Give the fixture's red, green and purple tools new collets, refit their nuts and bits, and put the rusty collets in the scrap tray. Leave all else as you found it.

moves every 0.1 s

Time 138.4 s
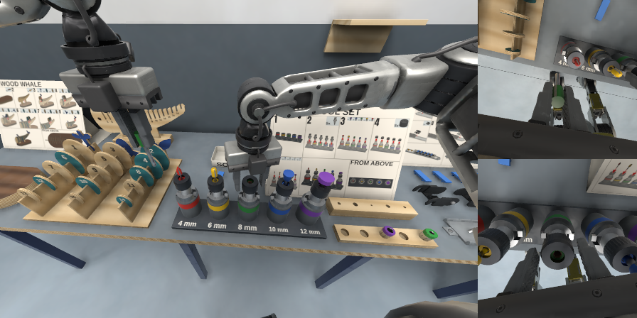C541 R506586316500600500599500512054e577521312 L452552314500600500600500494015e396510271

R500500500500557500500
R500499500500557501500e500493498
R500500500500557501500
R501500500500557500500
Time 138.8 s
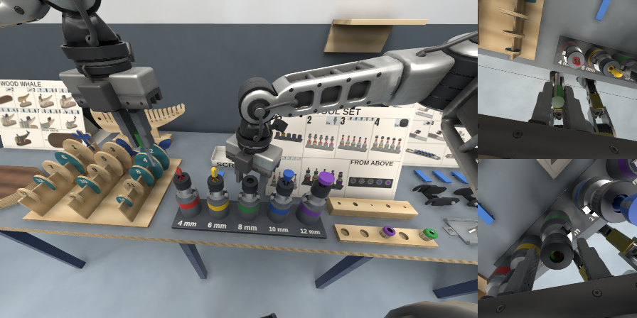C541 R506586316500600500575500434054e577519312 L452552314500600500600500494015e396510271

R500500500500557500500e498494499
R500500500500557500500
R500500500500557500500
R500500500500556500500e499492498
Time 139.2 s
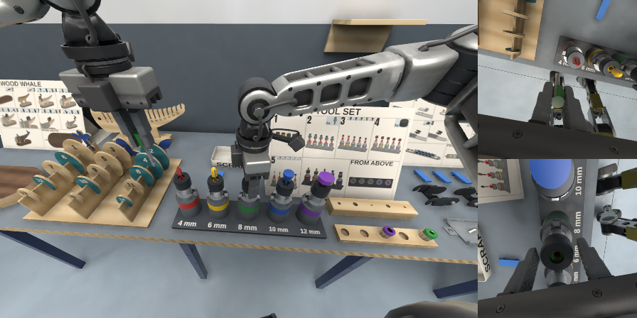C542 R506586316500600500501500400054e576517311 L452552314500600500600500494015e395510271

R500500500500556501500
R500500500500557501500
R500500500500557500500e498491498
R500500500500557500500 L500500500
